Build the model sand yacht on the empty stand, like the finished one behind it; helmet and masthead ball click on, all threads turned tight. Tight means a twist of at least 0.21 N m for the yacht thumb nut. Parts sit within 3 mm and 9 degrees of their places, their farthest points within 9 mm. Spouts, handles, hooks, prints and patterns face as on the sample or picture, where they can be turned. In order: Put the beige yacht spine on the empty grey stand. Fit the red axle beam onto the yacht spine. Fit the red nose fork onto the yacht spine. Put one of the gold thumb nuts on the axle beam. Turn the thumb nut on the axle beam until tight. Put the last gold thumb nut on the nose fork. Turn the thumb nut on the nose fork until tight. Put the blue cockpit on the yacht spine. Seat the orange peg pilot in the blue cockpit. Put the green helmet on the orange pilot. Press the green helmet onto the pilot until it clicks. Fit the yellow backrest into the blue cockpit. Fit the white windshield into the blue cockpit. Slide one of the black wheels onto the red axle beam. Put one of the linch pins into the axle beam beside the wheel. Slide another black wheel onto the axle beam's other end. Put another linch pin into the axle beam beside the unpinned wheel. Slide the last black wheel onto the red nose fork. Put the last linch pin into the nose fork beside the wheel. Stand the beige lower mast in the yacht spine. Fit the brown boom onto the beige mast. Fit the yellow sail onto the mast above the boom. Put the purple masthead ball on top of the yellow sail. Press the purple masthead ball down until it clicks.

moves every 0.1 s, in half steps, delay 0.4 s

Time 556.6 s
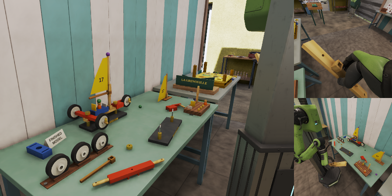C518 R659538512465587534593530520026t515527624i523569625m506569625r490543556e674529433

R498500502 B500498572
B500498576
B500498579
B500498581
B501498581
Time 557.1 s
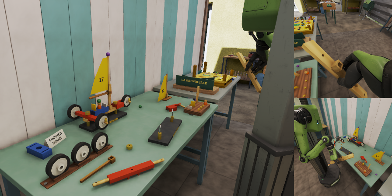C518 R637538521459587526587530539026t515527624i523569625m506569625r490543556e668529446

B501498580
B501498577
B501498571
B502498564
B502498556
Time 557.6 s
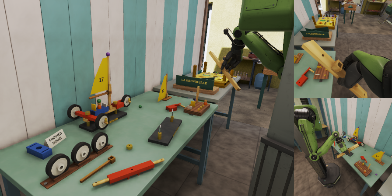C518 R604537525453587513573530562026t515527624i523569625m506569625r490543556e655529463

B501498549
B501498539
B501497527
B502497516
R503500499
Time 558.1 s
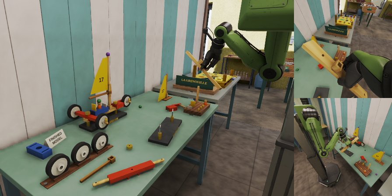C518 R575537522452588501555530578026t515527624i523569625m506569625r490543556e639529474

hold
hold
hold
R493504510497506501500 B500500500
R489514521496512500500
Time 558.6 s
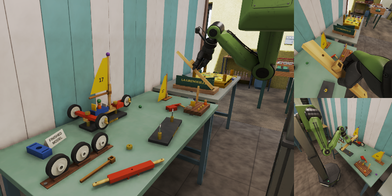C518 R565538519452588496547529583026t515527624i523569625m506568625r490543556e634529477

R482524531493518500500
R478534534490524501500
R473542535486528500500
R469548533483532501500
R467550529481532500500
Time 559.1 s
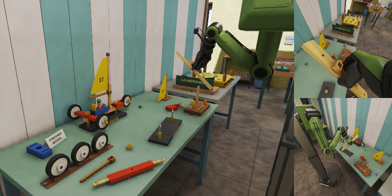C518 R564539521452588497551531580026t515527624i523569625m506569625r490543556e632530478

R468548524482532498500
R466548519482530498500
R465548513481530497500
R466548509482530495500
R465548503480530494500
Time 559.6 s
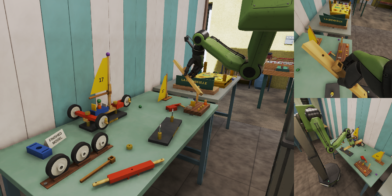C518 R556551529451587497569541560026t515527624i523569625m506569625r490543556e620530480

R463548495480530494500
R460546488481530492500
R459544483480528490500
R459542476480528487500
R459540468480528487500
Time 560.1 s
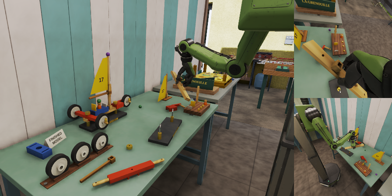C518 R547564533453588495583546530026t515527624i523569625m506569625r490543556e604529483

R458536461481526485500
R461532453482524484500
R463528447481522481500
R465522439483520479500
R468518432484520477500
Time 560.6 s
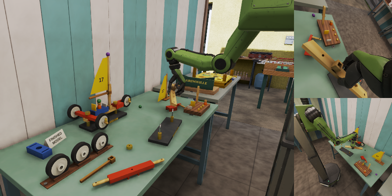C518 R536576527460591490592540499026t515527624i523569625m506569625r490543556e587524484

R475516424486518474500
R482514421489516474500
R492514424490512475500
R502516430493508478500
R509518449494506487500
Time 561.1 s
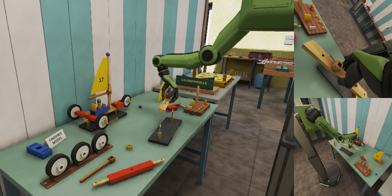C518 R527584512475595482595520475026t515527624i523569625m506568625r490543556e571516483

R513518468
R511512486
R505504496500500500500
hold
hold
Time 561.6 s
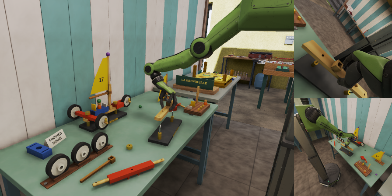C518 R526588494492597476593499464026t515527624i523569625m506568625r490543556e561510480

R500500500
R502504501
R503508502
R502510501
R500508500502500501500
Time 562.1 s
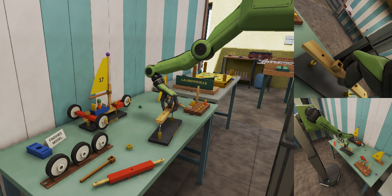C518 R528590492492597476593498464026t515527624i523569625m506568625r490543556e562511479

R499506502
R500508500
R500508500
R500508500
R500506500502500501500
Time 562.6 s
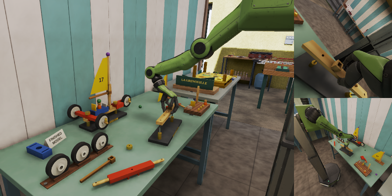C518 R528592493492597476593499464026t515527624i523569625m506568625r490543556e561510480

R500504500
hold
hold
hold
hold
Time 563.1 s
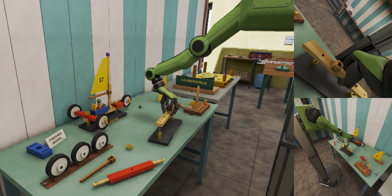C518 R528594493492597477593499464026t515527624i523569625m506568625r490543556e560508481

R500500500
R500502500e496498502
R498502499e497502501
R500504500e500506500
R500506500e500506500
R500506500e499508502
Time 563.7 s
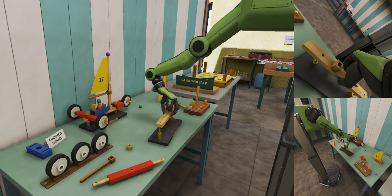C518 R528594493491597477593500464026t515527624i523569625m506568625r490543556e560508481

R500506500t501527490i499487496e499510502
R500508500e500508500
R500508500e499510502
R498508499e497510501
R500510500e499510502
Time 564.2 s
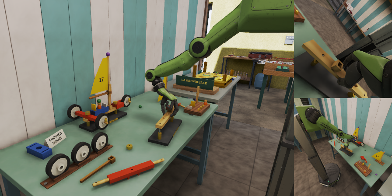C518 R528596493491597477593500464026t515527624i523569625m506568625r490543556e559509481

R500510500e499510502
R500510500e500512500
R500512500e500512500
R499500502e500500500
hold
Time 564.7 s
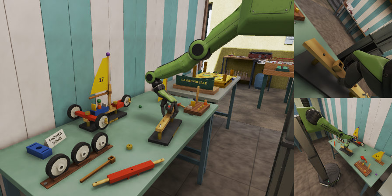C518 R528598493491597477593500464026t515527624i523569625m506568625r490543556e559512481

hold
hold
hold
hold
hold
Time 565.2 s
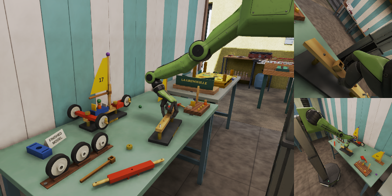C518 R528598493492597477593499464026t515528624i523569625m506569625r490543556e560513481

R500502500
R500504500e499504502
R500508500e499504502
R500510500e497508501
R500512500e499510502
R500516500e499510502
R499500502e500498500
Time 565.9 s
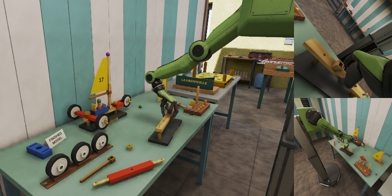C518 R528598493491597477593500464026t515528624i523569625m506569625r490543556e560513481

Rt504527490m500486496e500492500
hold
hold
hold
R497498501
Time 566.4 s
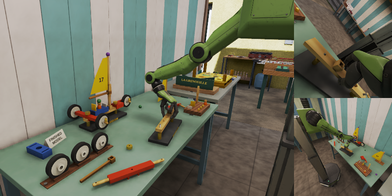C518 R528599493492597477593500464026t514528623i523569625m506569624r490543556e560515481

R497494501
R497490498499498502500
R495486497498498503500
R496484495
R498490496t502527490m499485494
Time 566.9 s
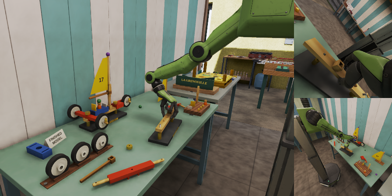C518 R528599493492597477593500464026t515528624i523569625m507569625r490543556e560514481

R498494496
hold
hold
hold
R498500499
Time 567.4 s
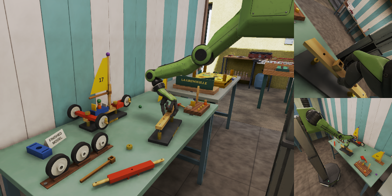C518 R528596492490597476593501464026t516528624i523570625m507569625r490543556e563517478

hold
R498502499e504510498
R500504500
R500506500
R500506500e501508498
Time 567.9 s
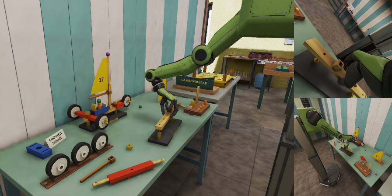C518 R527596492490597476593500464026t516528624i523570625m507569625r490543556e562517478

R500506500e504512498
R498508499e502512497
R498508499t501527490e501508498
R498510499e501510498
R498510499e501510498
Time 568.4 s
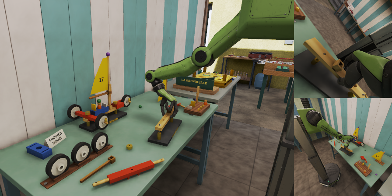C518 R527597492490597476593500464026t516528624i523570625m507569625r490543556e563519478

R498512499e501510498
R499516497e501510498
R499500502e500498500
Rt503527490m499486495
hold
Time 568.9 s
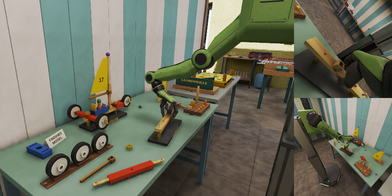C518 R527599492490597476593500464026t515528624i523570625m507569625r490543556e563522478

hold
hold
R498494499
R498488496499498502500
R496484495
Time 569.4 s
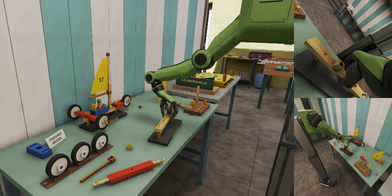C518 R527599492491597476593500464026t515528624i523570625m506569625r490543556e563522478

R496486495499498502500
R496490495
hold
hold
hold
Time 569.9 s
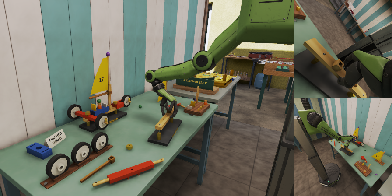C518 R527597492490596475594501465026t516528624i523570625m506569625r490543556e564523477

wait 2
R498500496
R498502496
R496504495e500508496
R496506495e500512496
R496508495t500527490e500512496
R496508495e499508497
R496510495e499508497
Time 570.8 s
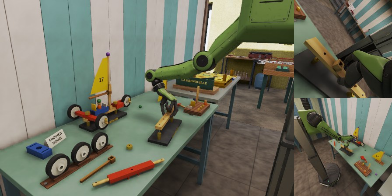C518 R527596492490596475594501465026t516528624i523570625m507569625r490543556e564523476

R496510495e499510497
R496512495e499510497
R496516495e500510496
R498498499e500496500
R498494499e500494500
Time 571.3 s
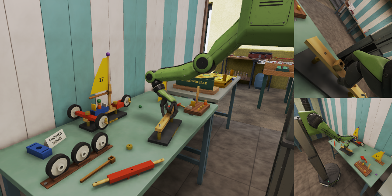C518 R527598492490596475594501465026t516529624i523570625m506569625r490543556e564526476

hold
R498500499
hold
Rt500520493i499489497m500488496
Rt499516495i500492498m500491497r500500499
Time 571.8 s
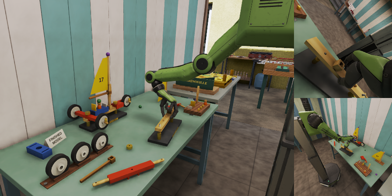C518 R527598492490596474594501465026t515529623i523570625m506570625r490543556e565526476

Rt498512497i500493499m500492498
Rt498510497i500494499m500493498
Rt498508498i500495499m500494498
Rt498507498i500496499m500495498
hold
Rt498506499i499497500m499496499
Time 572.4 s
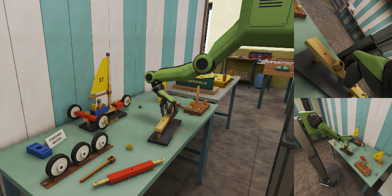C518 R527598492490596475594501465027t515528624i523570625m507570625r490543555e565527476

hold
R500502500t498506499r500500501
R500506500i500497499m500496499e499504502
R500508500t499505499e499508502
R500508500e499510502
R500510500e499510502
R500512500i500498500m500497499e499510502
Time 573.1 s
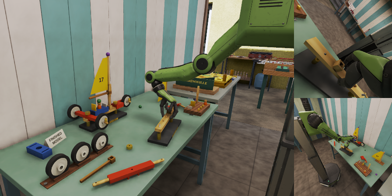C518 R527598492490596475594501465028t514527624i523570626m506570625r490543555e565527476

R500512500t501505499r500500501e499510502
R500512500e499510502
R500512500e499510502
R500512500e499510502
R500510500e499508502
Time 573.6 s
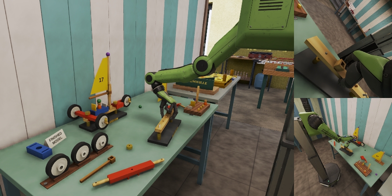C518 R527600492490596475594501465029t513527624i523570625m506570625r490543556e565529476

R500506500e499508502
R500506500t502505499e499506502
Re499506502
R500504500
Re501504498
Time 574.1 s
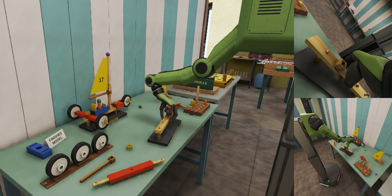C518 R527603492490596475594501465028t513527624i524570625m507570625r490543557e564531476

hold
hold
hold
Rt502505499i499498499
Rt501502500i500499500m500499500
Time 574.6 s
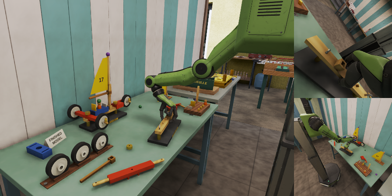C518 R527604492490596475594501465028t514527624i524570625m507570625r490543557e564532476

Rt500499500i500501500m500501500
Rt500498500i500502500m500502500
Rt500497500i500503500m500503500
Rt500496500i500504500m500504500
Rt500492500i500506500m500505500r500499503
Rt501493500i500504500r500498506
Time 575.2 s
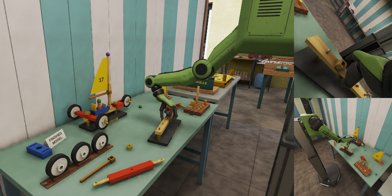C518 R527604492490596475594501465031t514526624i524571625m507571625r490543557e565533476

Rr500498506
Rr500499505
Rr500499503
hold
Rr500500501
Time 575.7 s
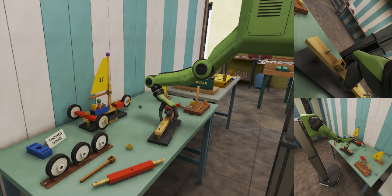C518 R527604492490596475594501465045t514518624i524577625m507577625r490541561e565533476

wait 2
R499500502499500497500t500504500i500495500m500495500
R498502503499498497500i500498500m500498500
R498500503498498496500t500503500i500497500m500498500
R499500502498498496500t500502500m500499500
R496496502498498496500t501506499i500496499m500496499r500500498
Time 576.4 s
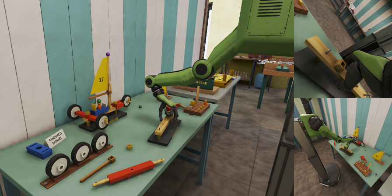C518 R527604492490596475594501465046t515517624i524577625m507577625r490540566e565533476

R496494502498498496500t500501500i500499500m500499500r501500500
R497494501t500505500i500497500m500498500r500500499
Rt500498500i500499500m500500501r500500501
Rt500498500i500499500r500500501
Ri500499500m499500500
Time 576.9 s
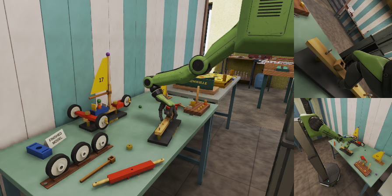C518 R527604493494596473594497467035t515523624i524573625m507573625r490541565e561528479

hold
hold
Rt500503501m500495500
Rt500504501i500499500
Rt500505500m501500500
Rt500506500m500501499
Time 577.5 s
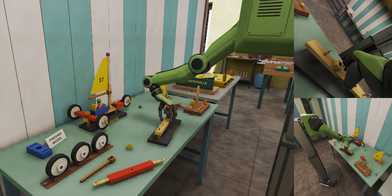C518 R526604493494596472594496467037t515521624i524573626m506573626r490540566e560527480

Rt500506500
hold
Rt500505498i500496499m500496499
Rt501515495i499490498m500490498r500500498
Rt502524491i498485497m500486496r500500497
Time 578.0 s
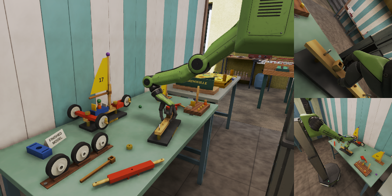C518 R526604493494596472594496467031t515527625i524573626m506573625r490540566e560527480

Rt503527490i498485497m500486496
Ri498485496m499486495r500500497
Rr500500497
hold
Rr500500497
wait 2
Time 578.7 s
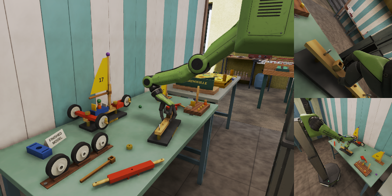C518 R526604493494596472594496467026t515529624i523571625m506570625r490541562e560527480

Rr500501498
R500502500e501508498
R500506500e501510498
R500508500t503527490r500501499e501510498
R500510500e500510500
R500514500e500510500
Re500508500
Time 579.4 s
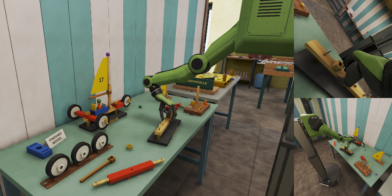C518 R526604493494596472594496467026t515529624i523571625m506570625r490541557e560528480

R499500502e500498500
Re500496500
hold
hold
hold
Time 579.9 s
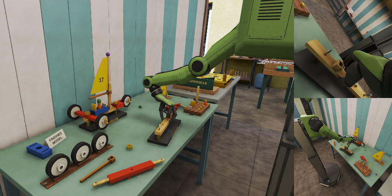C518 R526604493494596472594496467026t514530624i523571625m505571625r490542556e560530480

Rt502519494i499490498m500491497
Rt500506499i500497500m500497500
Rt500499500i500501500m500501500
Rt500498500i500502500m500502500
Rt500497500i500503500m500503500
Rt500495500i500504500m500504500
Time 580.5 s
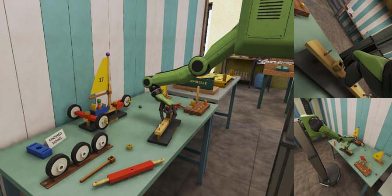C518 R526604493494596472594496467027t515529624i523572625m505571625r490542556e560529480

Rt500489500i500507500m500507500r500499504
Ri500504500m501504500r500498506
Rt501493500i501500500m501500500r500498507
Rr500499505
Ri500498500r500500504
hold
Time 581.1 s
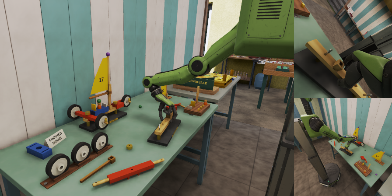C518 R526604493494596472594496467040t514523624i523578626m506577625r490542557e560529480

hold
R499498502499500497500
R498492503498498496500
R495484504497496493500
R490476505497496493500
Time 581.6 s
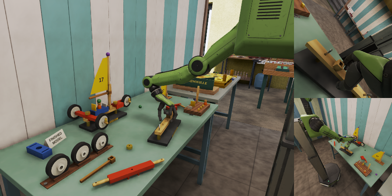C518 R526604493494596472594496467046t515516624i524578626m506577625r490540566e560529480

R468458513502500497500
R449444520511504502500
R445442522513506506500
R452450519512506508500
R465462513508504505500
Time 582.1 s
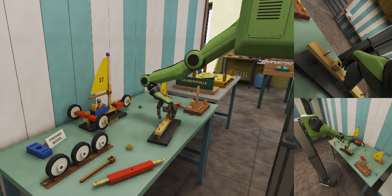C518 R525600494499596470595491469046t515516624i523578626m506577625r490540566e556523483

R475474510507502504500
R488488504
hold
R500500500
hold
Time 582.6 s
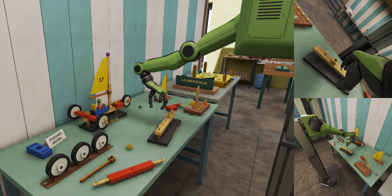C518 R512587499494598480593499464046t515516624i523578626m506577625r490540566e549514485

hold
hold
B499500503
B498500508
B497500516
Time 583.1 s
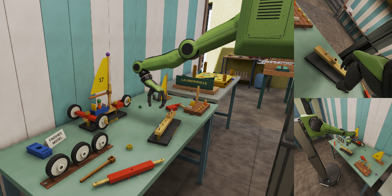C518 R511586500493598481593500464046t515516624i523578626m506577625r490540566e548512485

B496500522
R499500497 B494500528
B493500534
B492500540
B491500546
R498500499 B490499551
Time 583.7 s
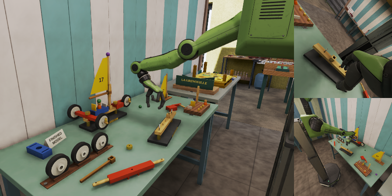C518 R509586496493598480594500467046t515516624i523578626m506577625r490540566e546512482

B489499556
B487499560
B486499564
B486499569
B485499573
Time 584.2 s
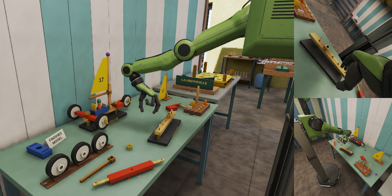C518 R501586480496598480598500481046t515516624i523578626m506577625r490540566e539512470

R499500498 B484499576
B484499579
B484499581
B483499584
B482498586
